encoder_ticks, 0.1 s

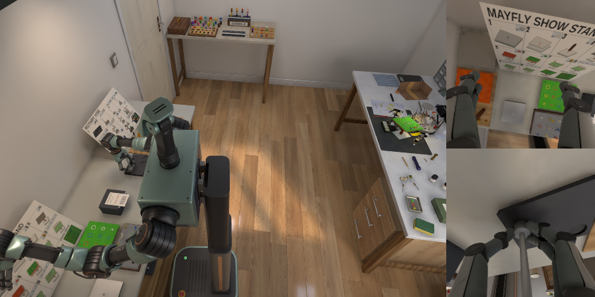R joints 28 25 50 23 -98 99, 461 -446 43, -28 10 -95, -42 -91 3, 18, tips 0 -17 145, 12 17 146, -12 18 146. L joints 44 0 84 0 -110 90, 655 237 324, 29 0 -96, 0 -100 0, 126, tips 0 75 145, 12 -74 147, -12 -74 147. Torso joints 891. Base. Camera -131 568 1384, 1 -66 -75, -100 -1 0
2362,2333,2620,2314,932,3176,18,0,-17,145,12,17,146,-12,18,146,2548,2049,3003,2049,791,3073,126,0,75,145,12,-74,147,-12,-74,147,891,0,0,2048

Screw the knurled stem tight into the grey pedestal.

2335,2371,2633,2434,959,3468,3,0,7,133,12,-1,139,-12,-3,137,2547,2049,3003,2050,791,3073,126,0,75,145,12,-74,147,-12,-74,147,891,0,0,2048
